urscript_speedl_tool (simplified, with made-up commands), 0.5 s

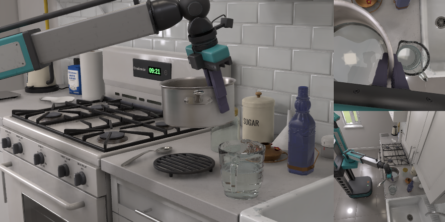R 133 286 1318, 25 95 17, 47 3 -88, 8. Camera 497, -1 22 98, 100 2 0

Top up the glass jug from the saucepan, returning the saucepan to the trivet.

speedl(in_tool([-0.017, -0.116, 0.141, 0.15, -0.01, -0.15]), a=5)
rq_move(255)
